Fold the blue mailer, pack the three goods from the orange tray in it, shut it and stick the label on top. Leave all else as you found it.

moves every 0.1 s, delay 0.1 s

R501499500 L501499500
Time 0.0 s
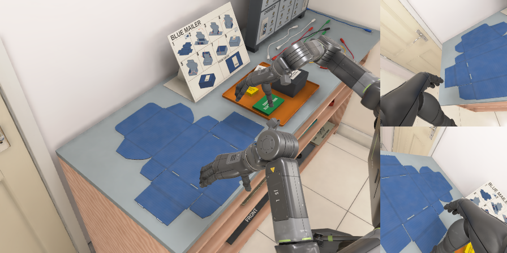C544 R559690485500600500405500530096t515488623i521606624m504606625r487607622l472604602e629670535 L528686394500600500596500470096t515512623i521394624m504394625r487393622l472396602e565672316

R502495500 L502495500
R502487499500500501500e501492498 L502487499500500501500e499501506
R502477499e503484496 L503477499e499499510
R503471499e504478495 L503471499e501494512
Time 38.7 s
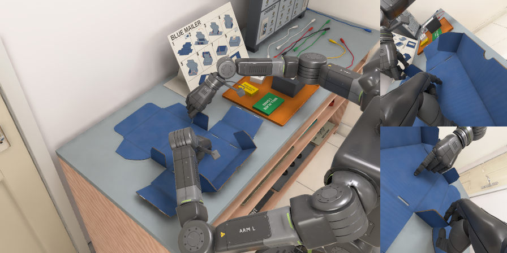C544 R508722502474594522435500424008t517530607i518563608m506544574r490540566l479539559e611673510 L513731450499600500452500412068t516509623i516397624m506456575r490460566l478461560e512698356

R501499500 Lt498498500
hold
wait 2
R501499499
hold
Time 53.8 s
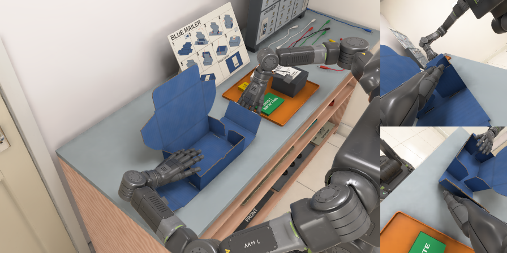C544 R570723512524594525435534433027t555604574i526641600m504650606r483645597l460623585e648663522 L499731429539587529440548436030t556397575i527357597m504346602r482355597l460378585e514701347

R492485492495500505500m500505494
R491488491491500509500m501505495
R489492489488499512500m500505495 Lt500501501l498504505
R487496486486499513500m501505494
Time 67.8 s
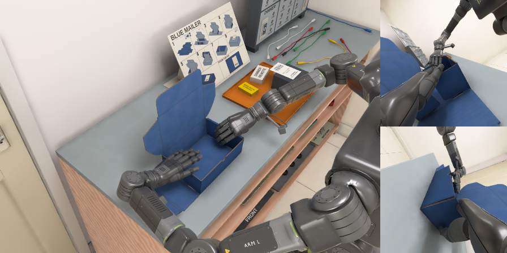C544 R537729476447583516435473429018t512542624i521575625m504576625r487572622l472576609e645679519 L498731428540587527442547434030t555396574i527357597m504346602r482355597l460377585e513700347

hold
R500516501t504507498i500498500m500499500r500499500e500510497 L493483492497500503500t499500501e494487491
R499510499t505518493i500492499m500496499r500498500l500498500 L485467483494499507500
R498509499t507529485i500486497m500493498r500497499 L476464472491499511500t501500500
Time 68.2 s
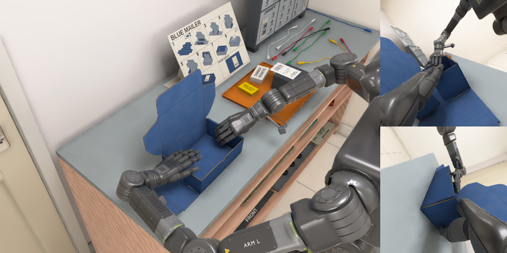C544 R537729476448584517435473429017t512542623i521574625m504575625r487572622l473576609e644678520 L496726426537589525440544433030t555396575i527357597m504346602r482355597l460377585e511696344

Rt507532483i500486497m500493498r500499500l500497500 L472475465488498513500
Rt507532482i500489497m500493498r500495499 L468479460486498515500
Rt507532483i500491498r500495499 L467480460486498515500t501500500
Rm500496499 L468480461486498515500
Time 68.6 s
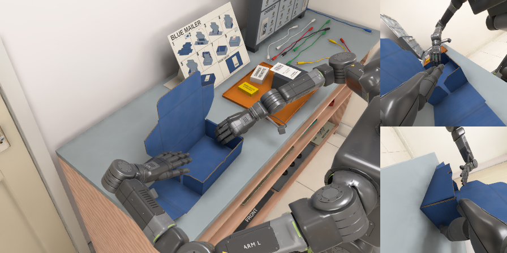C544 R536729476448583518435475428005t513546623i521564623m504568623r487571622l473577609e644678519 L483716411519598509436520426030t556396574i527357597m504346602r482355597l460377585e508685336

Rt507532482 L468481461487498515500t501500500
Rm500496499 L468481461487498515500t499500500e496475487
L468482461486498515500
L468483461486498515500t499500500
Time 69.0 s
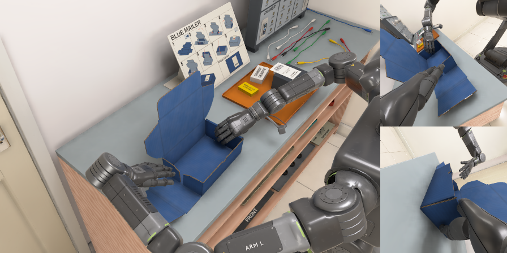C544 R536729476448583518435475428005t513546623i521564624m504568623r487571622l473577609e644678520 L469708394498600491437492423030t556396574i527357597m504346602r482355597l460377585e506675331

L469486461487498514500
L471502463490499511500
L475523470493500507500
L483542481
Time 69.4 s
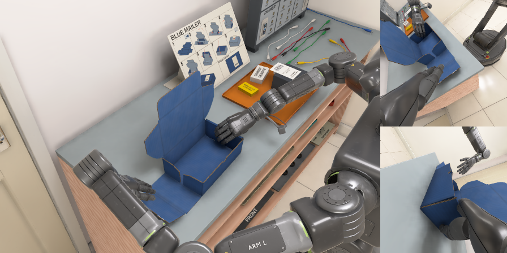C544 R536729476448583518436475428005t513546623i521564624m504568623r487571622l473577609e643678520 L457706378481595475442469425030t556396574i527357597m504346602r482355597l460377585e506672328

L493549493
L502543502500500501500
L509529510
L520514524e502507499
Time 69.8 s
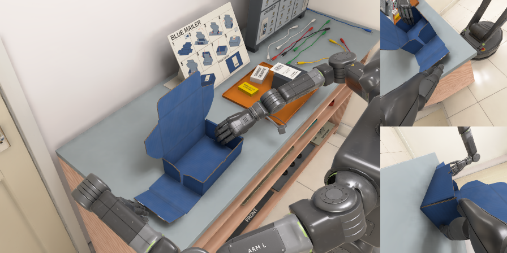C544 R536729476448583518436475428005t513546623i521564624m504568623r487571622l473577609e644677520 L454724375479594473443466425030t556396574i527357597m504346602r482355597l460377585e508678327

L530505537e501505502
L530500537
L523499527
L514496517
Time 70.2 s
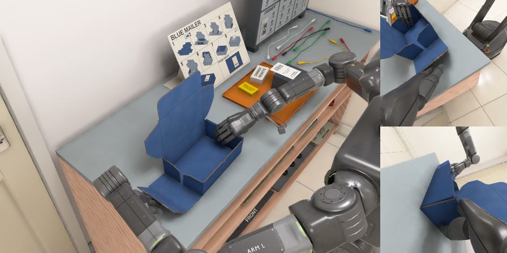C544 R536729476448583518436475428005t513547623i521564624m504568623r487571622l473577609e644677520 L465726388479594473443465425030t556396574i527357597m504347602r482355597l460377585e508680329

L509492511
L506487507
L505484507501500499500
L505484508505500496500
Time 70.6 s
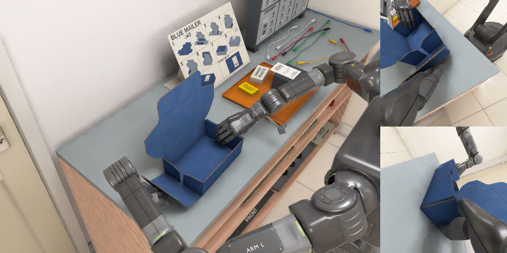C544 R536729476448583518436475428005t513547623i521564624m504568623r487571622l473576609e644677520 L468723391479594473444466425029t556396574i527357597m504349605r482355598l460377585e508679330

L507487509509500493500m500497496
L509491510513501490500
L511495513515500488500m500496495
L514500517516500488500m501496495
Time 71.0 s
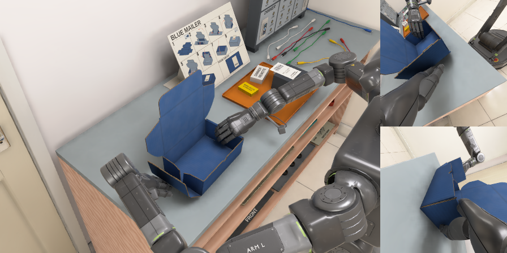C544 R536729476447583517436474428005t513547623i521564624m504568624r487571622l473576609e644677520 L471719396489598486441482422029t556396574i527357597m504348604r482355597l460377585e508680329

L515504518514500489500
L510504512509500492500
L504501505
hold
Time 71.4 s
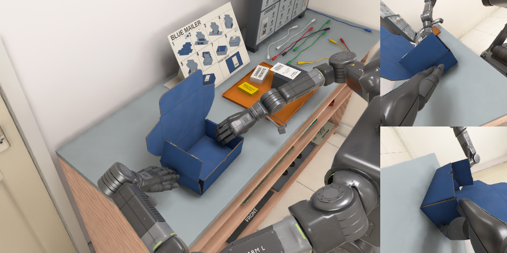C544 R536729476447583517436474428005t513547623i521564624m504568624r487571622l473576609e644677520 L477720402502600502440503420029t556396574i527357597m504347602r482355597l460377585e509684329

hold
Lm500498497
Lt504502501i499501500m500501501
Lt524521509i498504503m500503503r501501501
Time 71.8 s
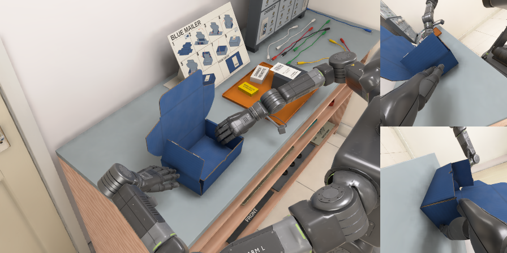C544 R536729476447583517436474428005t513547623i521564624m504568624r487571622l473576609e644677520 L477720403502600502440503420029t556396574i527357597m504347602r482355597l460377585e509684329

Lt529553525i496508506m500510505r502503502l502499500
L500500500t508585538i495511508m500514504r504509505l505499500
Lt465600531i496509506m500513501r504509504l508499499
Lt435588509m500510500r504509503l507499499
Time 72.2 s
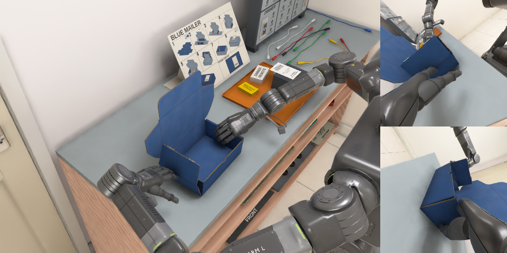C544 R536729476448583517436475428005t513547623i521564624m504568624r487572622l473576609e643677520 L477720402502600502440503420084t580463608i522367605m504362609r485362602l464376585e509684329

Lt444553494m500506499r502505502
Lt470526488
Lt494510493m500501498
Lt497503496
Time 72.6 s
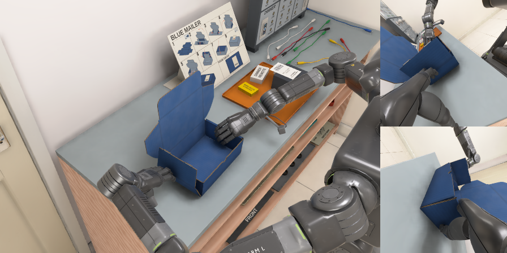C544 R536729476448583518436475428005t513547623i521564624m504568624r487572622l473577609e643677520 L477720402502600502440503420096t517535610i521370607m504371609r488369604l469375584e509684329

L502499503502500499500t498493506i500505505m500504504r500505505l502503504
L506498509504500497500t497488509i500511509m500509509r500511509l503508509
L508497512506500496500t499488508i500512510m500509509r500513510l502509510
L507498511507500495500t500491505i500513509m499510508r500514509l501511510
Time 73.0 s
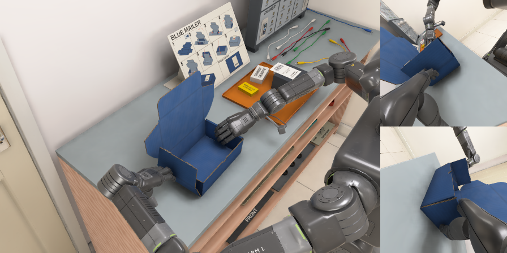C544 R536729476448583518436475428005t513547623i521564624m504568624r487572622l473577609e643678520 L478719405505600506440508420096t515528614i521377613m504378614r488377611l471381590e510685330

L505500508507500495500i500512508m499511508r500513508l500511509
L505501507506500495500i500513507m500511507r500512506l500511508
L505501506506500495500t500497501i500513505m500511504r500512503l501510506
L505500506506500495500t500496503i500513503m500512502r500511501l501510505
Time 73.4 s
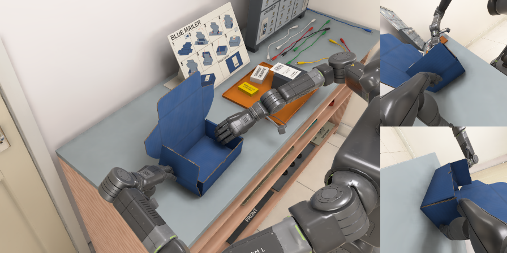C544 R536729476448583518435475428005t513547623i521564624m504568624r487572622l473577609e643678520 L481719408512598516441520422096t516520618i521393623m504392624r488393621l471395602e510688330

L505499506507500495500t500492504m500511500r500512500
L505500506507500495500t500492504i500509500m500512500r500513500l500502502
L505500506506500495500t500489503i500512500m500512500r500513500e501503500
L505500507506500495500t500489502i500512500m500512500r500513500
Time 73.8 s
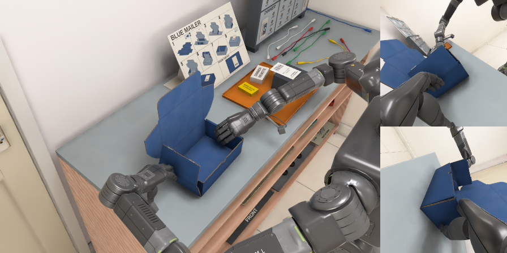C544 R536729476448583518436475428005t513547623i521564624m504568624r487572622l473577609e643678520 L483719411519595526443532424089t515512623i521407625m504409625r488410621l472402605e511690330

L505501506506500495500t500490501i500511500m500506500r500505500l500502501
L505502507507500495500t499489500i500505500m500505500r500504500l500503501
L505501507507500495500t499489500i500504500l500507503
L506501507507500495500t500489500l500507503
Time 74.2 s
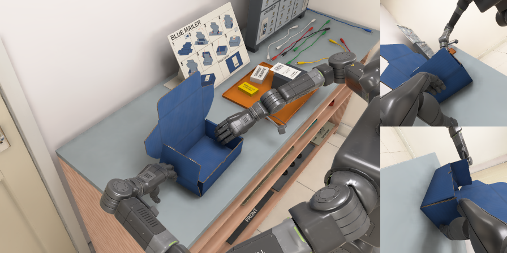C544 R536729476448583518435475428005t513547623i521564624m504568624r487572622l473577609e643678520 L485719414526590535446543428063t515497625i521419625m504420625r488419621l472404606e513693331

L506497507506500495500t500498500i500501500l500511502
L506491507506501495500t501493500i500505500m500502500l501510501
L506485508505501496500t501481498i500511498m500505499l500506500
L508482511t502469494i500516497m500507498
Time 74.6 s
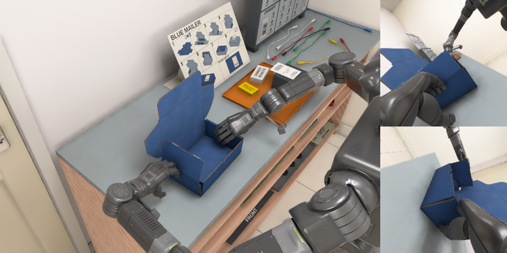C544 R536729476448583518436475428005t513547623i521564624m504568624r487572622l473577609e643678520 L487718417532585542449552432054t515491625i521422625m504422625r488420621l473416609e513695332

L512484515t499501500i500495500m500496501
L516489520
L519496522
L520503523i500493501m500495501
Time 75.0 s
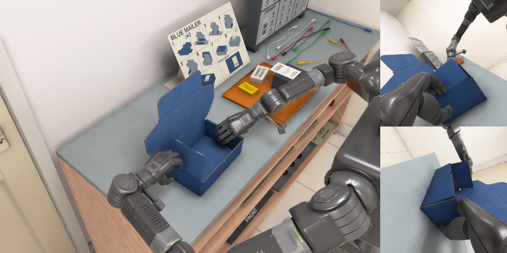C544 R536729476448583518436475428005t513547623i521564624m504568624r487571622l473577609e643678520 L493711424533584544449555434042t515482624i521426624m504424625r488420621l472418609e513696334

L517507520i500495501m500496501e501505505
L509506512i500499500m500496501
hold
hold
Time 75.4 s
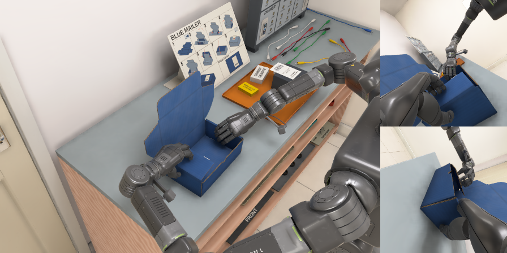C544 R536729476448583518435475428005t513547623i521564624m504568624r487572622l473577609e643678520 L498713430533584544449555434050t514485624i521420625m504420625r488420621l472418609e513697336

hold
R500500500500500500500
Lm500500501
hold
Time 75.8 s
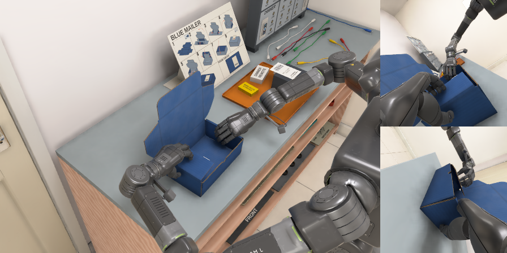C544 R536729475449584518435476428005t513547623i521564624m504568624r487571622l473576609e643677520 L498713430533583544450555434051t514485624i521421625m504419625r488420621l472418609e513697336

Lm500501500
R501500500 Lm500501500
R501499500500500500500 Lm500502500
hold
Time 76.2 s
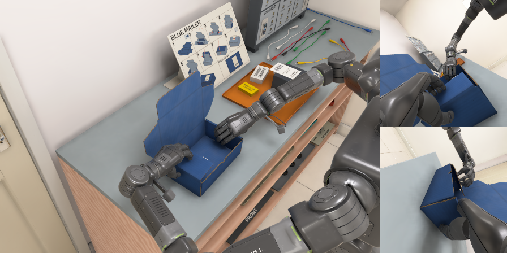C544 R536729476450584518435477427005t513547623i521565624m504568624r487571622l473576609e643677520 L498713430533583544449555434051t514486624i521421625m504419626r488420621l472418609e513697336

hold
Lm500502500
Rt506527486i499491497m500496499l499497500 L502500500499500501500t501498500i500501500m500503499r500501500l500501500
Rt502512495i500496499m500498500r500498500l500499500 L502504502495501504500t501495500i500505500m500506499r500505500l500504500
Rt500499500i500501500m500501500r500501500l500501500 L503508504489501509500t501500500l500504500
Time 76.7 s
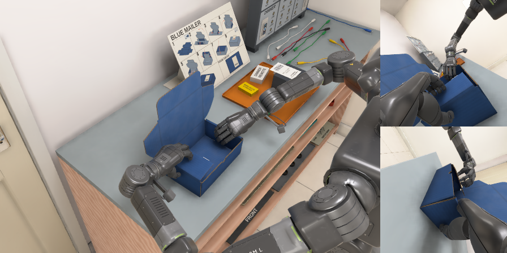C544 R536729475450584518435477427005t513547623i521565624m504569624r487571622l473576609e642677520 L498713430533584543449554433050t515485624i521421625m504420625r488420621l472419609e513696336

L503512505485501512500i500505500m500501500r500505500l500504500
Rt500499500i500502500m500502500r500502500l500502500 L503513504484501512500t500492499i500502500m501500500l500503500
Rt500499500i500502500m500503500r500503500l500503500 L503514503484500512500m500499500
Rt500496500i500505500m500505500r500505500l500505500 L503515502484500513500t500492499i500502500m500502500r500502500l500503500
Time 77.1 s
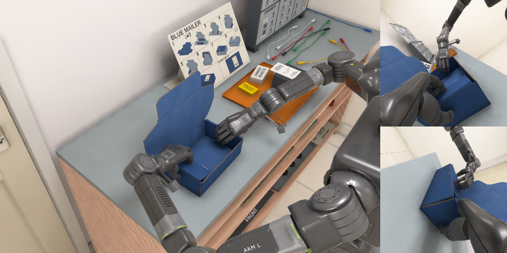C544 R536729475449584518435477427009t512544624i521567624m504570624r487573622l473577609e643677520 L498718431521594527442534426045t515484624i521426625m504422625r488426621l472423609e511693338

Rt501480500i500513501m500511501r500509500l499508500 L503516502484500513500i500504500r500502500
Rt502477500i500517501l500504500 L503516502485500513500i500505500m500503500r500502500l501503500
Ri500515501m500505501r500503500l499502500 L502511501490501509500t501494500i500505500m500503500r500502500
Rt501492500i500510500r500499500l500499500 L501505499496502504500t501492499i500504499r500502500l500502500
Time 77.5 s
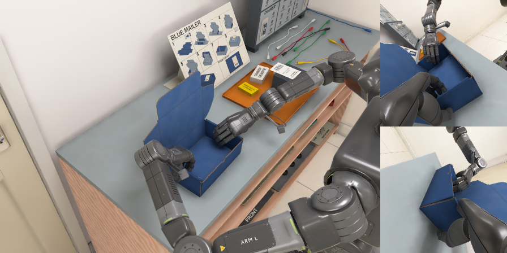C544 R536729476449584518435476428042t514525624i521582625m504581625r487582622l473585609e643677520 L498725431502600502438503421038t515479624i521429625m504425625r488428621l472427609e508690343

Rm500498501r500497500l499498500 L500501498t501490499i500504499m500503500r500503500l500502500
Rt501499501i499502500m500496500r500496500l500496500 L499500498500501500500t501489498i500505499m500503499l500503500
Ri500497500m500496500r500495500l500496500 L499500498t501489498i500507499m500503499r500502500
Ri500494500m500496499r500496500l500496500 L500500498t501489498i500509498m500503499r500503500l500502500
